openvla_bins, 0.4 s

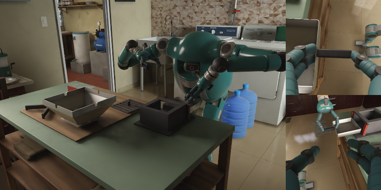R 68 -168 1406, 59 61 -53, -78 24 -58, 51, tips 0 -35 145, 12 34 146, -12 34 146. L 258 14 1273, -44 66 61, 63 -26 73, 62, tips 0 40 145, 12 -39 146, -12 -39 146. Base. Camera 489, -3 -94 -33

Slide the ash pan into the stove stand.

128 128 128 128 128 128 105 128 128 128 128 128 128 128 128 128 109 137 107 130 128 128 96 128 128 128 128 128 128 128 128 128 128 128 128
